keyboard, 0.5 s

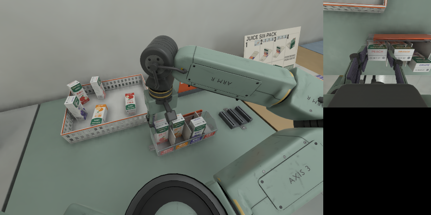R -3 378 265, 0 100 0, 93 0 36, 52. Base. Head 15 48. Camera 1323, 0 74 67, 100 0 0

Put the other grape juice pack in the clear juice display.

> a67 r43 w22 e18 z3
